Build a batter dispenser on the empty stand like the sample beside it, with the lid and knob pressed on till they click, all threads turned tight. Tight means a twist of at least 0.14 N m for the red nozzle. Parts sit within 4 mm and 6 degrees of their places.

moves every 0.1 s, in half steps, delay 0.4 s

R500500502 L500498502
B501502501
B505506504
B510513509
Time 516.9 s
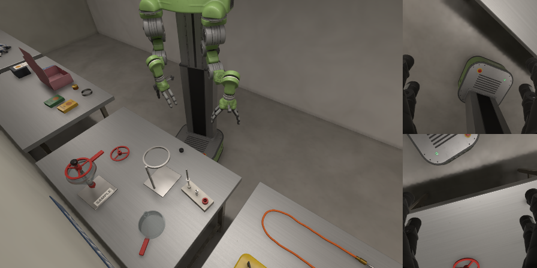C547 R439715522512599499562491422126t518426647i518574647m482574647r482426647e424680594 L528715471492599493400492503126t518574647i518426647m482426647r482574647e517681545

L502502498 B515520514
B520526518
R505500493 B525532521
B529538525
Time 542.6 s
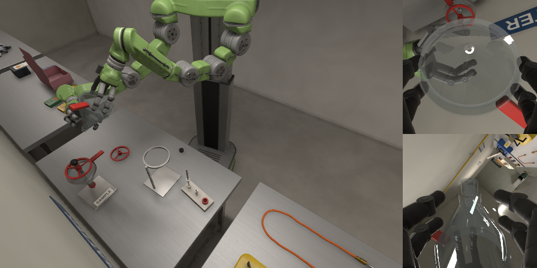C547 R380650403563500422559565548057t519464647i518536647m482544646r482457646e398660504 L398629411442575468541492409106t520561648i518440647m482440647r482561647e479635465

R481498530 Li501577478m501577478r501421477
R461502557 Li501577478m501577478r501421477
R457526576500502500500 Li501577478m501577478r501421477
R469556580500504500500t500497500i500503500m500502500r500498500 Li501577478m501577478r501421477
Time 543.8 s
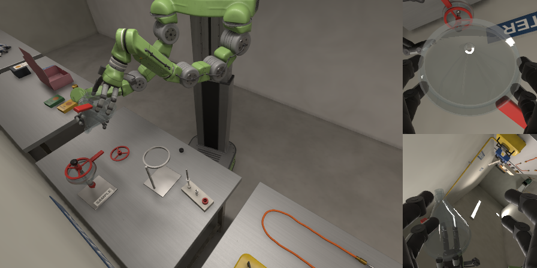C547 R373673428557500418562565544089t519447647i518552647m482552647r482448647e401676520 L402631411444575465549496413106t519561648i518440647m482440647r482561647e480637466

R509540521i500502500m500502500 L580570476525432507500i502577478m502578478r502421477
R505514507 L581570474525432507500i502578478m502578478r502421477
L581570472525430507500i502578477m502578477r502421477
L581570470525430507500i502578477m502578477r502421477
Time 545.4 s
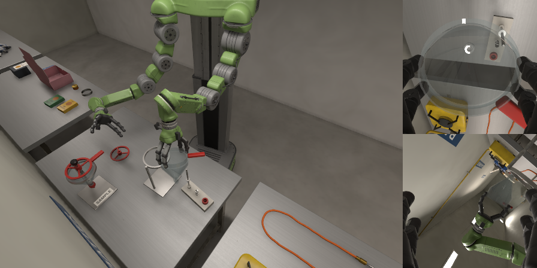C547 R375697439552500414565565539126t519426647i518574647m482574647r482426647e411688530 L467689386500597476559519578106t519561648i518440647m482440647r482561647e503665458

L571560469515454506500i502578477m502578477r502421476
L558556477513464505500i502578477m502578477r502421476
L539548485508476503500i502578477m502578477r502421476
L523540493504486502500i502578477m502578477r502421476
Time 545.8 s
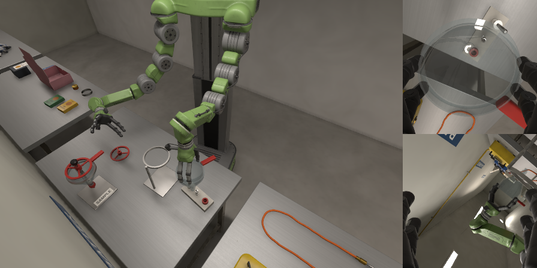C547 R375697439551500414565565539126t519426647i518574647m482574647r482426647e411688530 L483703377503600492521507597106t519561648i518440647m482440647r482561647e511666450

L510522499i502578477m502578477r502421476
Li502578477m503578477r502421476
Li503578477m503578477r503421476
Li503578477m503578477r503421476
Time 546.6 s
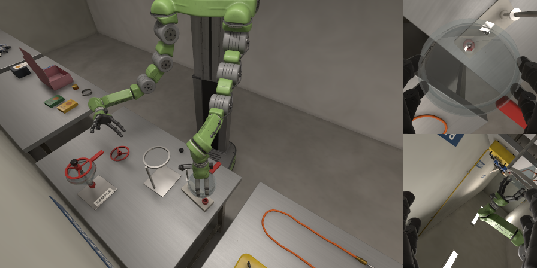C547 R375697439552500414565565539126t519426647i518574647m482574647r482426647e411688530 L494716372500600501496499600106t519561648i518440647m482440647r482561647e518666444

Li503578477m503578477r503421476
Li503578477m503578477r503420476
R502498502 L502498502t498449494i503578477m503578477r503420476
Li503578477m503578477r503420476
L506506503500496500500i503578477m503578477r503420476
L511520505500488502500i503578477m503578477r503420476
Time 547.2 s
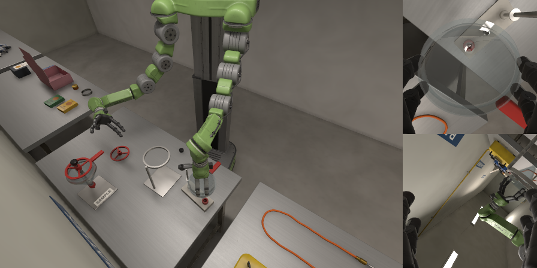C547 R375697439552500414565565539126t519426647i518574647m482574647r482426647e410688530 L493716373500600501496499600106t519561648i518440647m482440647r482561647e518666444

L515532504500484502500i503578477m503578477r503420476
L514530502500484500500i503578477m503578477r503420476
L510524503500490500500i503578477m503578477r503420476
L506518503i503578477m503578477r503420476
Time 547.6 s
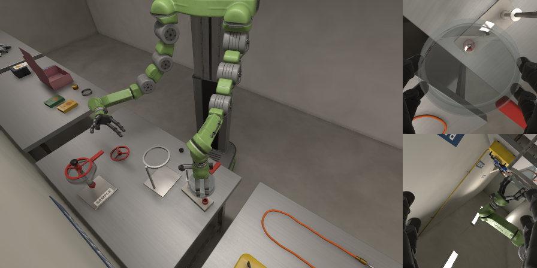C547 R375697439552500414565565539126t519426647i518574647m482574647r482426647e410688530 L494717373500600501495499600106t519562648i518440647m482440647r482561647e518666444

L502514504i503578477m503578477r503420476
L502510502i503578477m503578477r503420476
L502510502i503578477m503578477r503420476
L502512504i503578477m503578477r503420476
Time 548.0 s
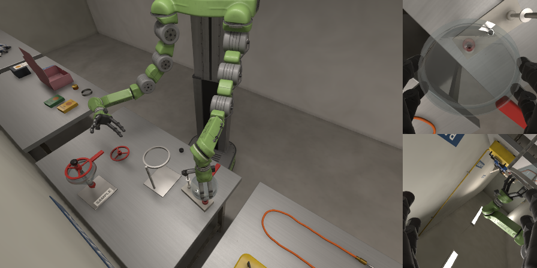C547 R375697439552500414565565539126t519426647i518574647m482574647r482426647e410688530 L496724373500600502485498599106t519562647i518440647m482440647r482561647e520668445

L502516504i503578477m503578477r503420476
L504522503i503578477m503578477r503420476
L504522503i503578477m503578477r503420476
Lt500446494i500577477r500422477
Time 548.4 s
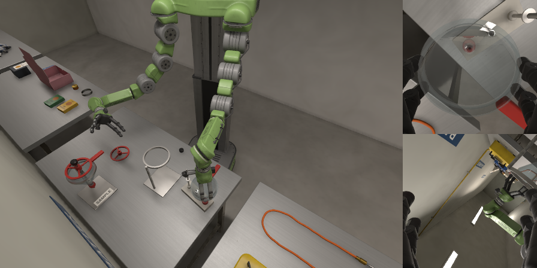C547 R375697439552500414565565539126t519426647i518574647m482574647r482426647e410688530 L496725372499600501485499599106t519562647i518440647m482440647r482561647e520668445

hold
hold
L505518505500546500500
L505514505498594500500
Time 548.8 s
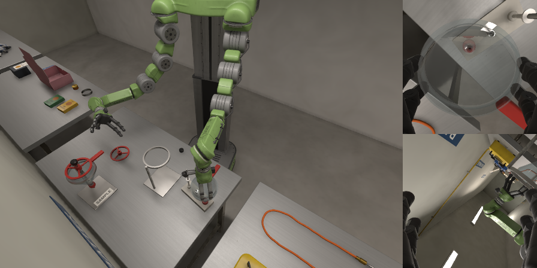C547 R375697439552500414565565539126t519426647i518574647m482574647r482426647e410688530 L496726372499600501485499599106t519562647i518440647m482440647r482561647e520667445

L502508502498618500500
L502506504498622500500
L502506504500622500500
L502506504500620500500
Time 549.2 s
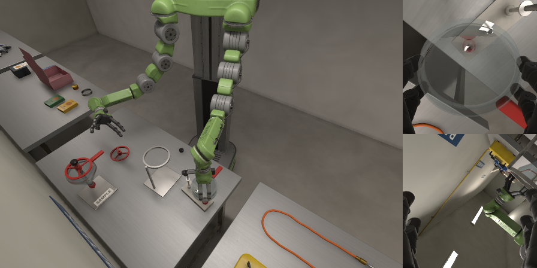C547 R375697439552500414565565539126t519426647i518574647m482574647r482426647e410688530 L496726372500600502506498600106t520561647i518440647m482440647r482561647e520667444

L502508504500620500500
L503508506500622500500
L503506506500620500500
L503506506500620500500
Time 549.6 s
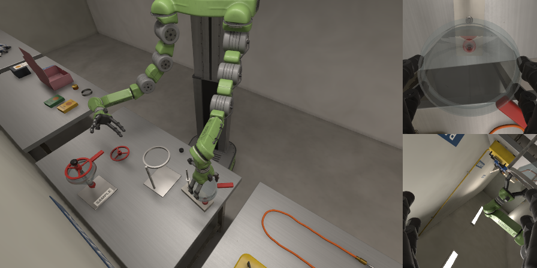C547 R375697439552500414565565539126t519426647i518574647m482574647r482426647e410688530 L496726372501600501579499561106t520561647i518440647m482440647r482561647e519668445

L502508504500620500500
L502506504500622500500
L503506506500620500500
L503508506500620500500
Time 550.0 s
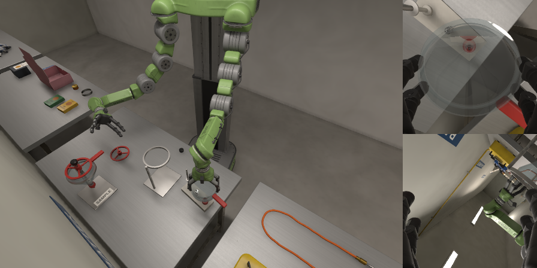C547 R375697439552500414565565539126t519426647i518574647m482574647r482426647e410688530 L496727373501600500598499480106t520561647i518440647m482440647r482561647e519668446

L502508504500620500500
L504506503500620500500
L504506503500620500500
L502508504500620500500
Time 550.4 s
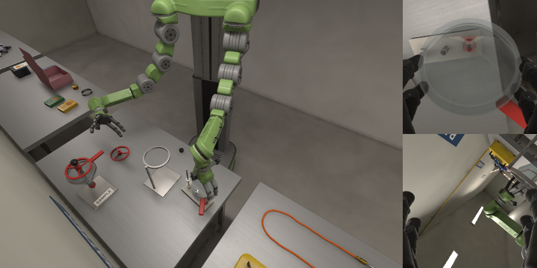C547 R375697439552500414565565539126t519426647i518574647m482574647r482426647e410688530 L496727373501600499549499413106t520561647i518440647m482440647r482561647e520668447

L502508504500622500500
L504506503500622500500
L504506503500620500500
L502504504500612500500
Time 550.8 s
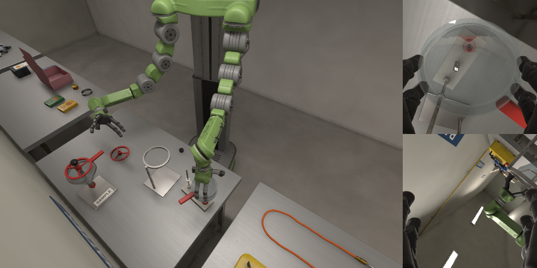C547 R375697439552500414565565539126t519426647i518574647m482574647r482426647e410688530 L496727373500600499467499406106t520561647i518440647m482440647r482561647e520667447

L502492504500572500500
L502480504500522500500
L502478502500458502500
L502486504500410502500
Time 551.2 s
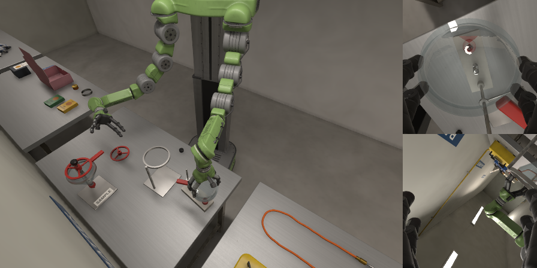C547 R375697439552500414565565539126t519426647i518574647m482574647r482426647e410688530 L496727373499600499407499463106t520561647i518440647m482440647r482561647e520666447

L502494504500386500500
L502498504500380500500
L500496502500380500500
L500498502500382500500
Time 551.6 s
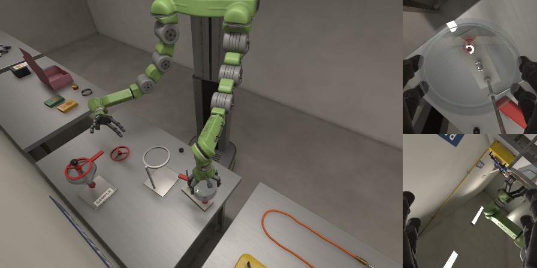C547 R375697438552500414565565539126t519426647i518574647m482574647r482426647e410688530 L496724373499600500407499464106t520561647i518440647m482440647r482561647e520665447

L500498502500382500500
L500498502500382500500
L500496502500380500500
L502496502500380500500
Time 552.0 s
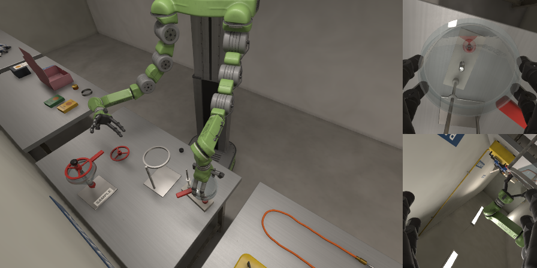C547 R375697439552500414565565539126t519426647i518574647m482574647r482426647e410688530 L496724373500600499466499406106t520561647i518440647m482440647r482561647e520667447

L502498502500382500500
L502498502500382500500
L502498502500380500500
L502498502500380500500
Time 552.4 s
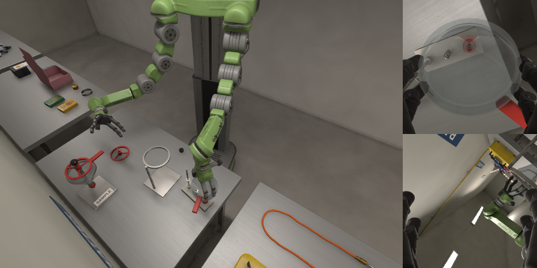C547 R375697439552500414565565539126t519426647i518574647m482574647r482426647e410688530 L496724373501600499549499413106t520561647i518440647m482440647r482561647e520668447

L502498502500380500500
L502496502498382500500
L502498502498382500500
L502498504500382502500
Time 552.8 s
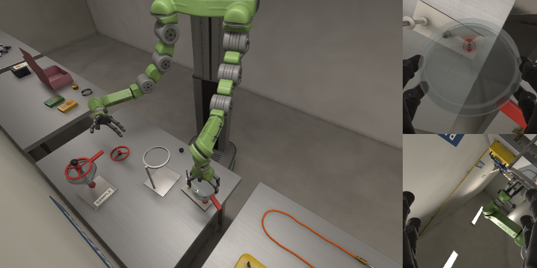C547 R375697439552500414565565539126t519426647i518574647m482574647r482426647e410688530 L496724373502600500598499480106t520561647i518440647m482440647r482561647e519668446

L504496502500380502500
L504496502500380500500
L504498502500380500500
L502500504500390500500
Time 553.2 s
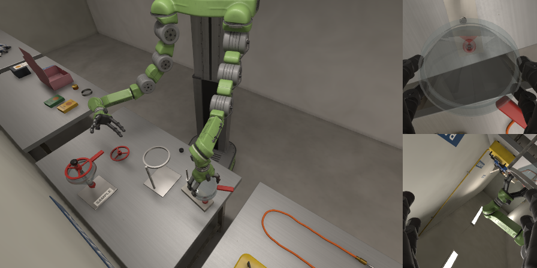C547 R375697439552500414565565539126t519426647i518574647m482574647r482426647e410688530 L496724373501600501580499561106t520561647i518440647m482440647r482561647e519668446

L502502504500428500500
L502506504
L502514504
L502516502
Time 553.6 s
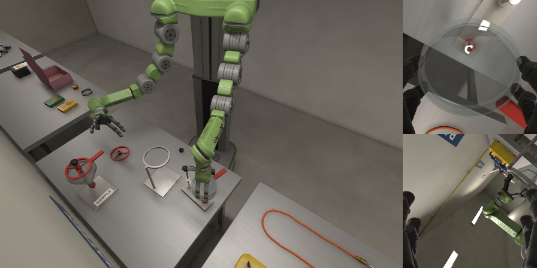C547 R375697439552500414565565539126t519426647i518574647m482574647r482426647e410688530 L496724373499600501506499600106t520561647i518440647m482440647r482561647e520668445

L502510502
L502506504500500500500
hold
hold
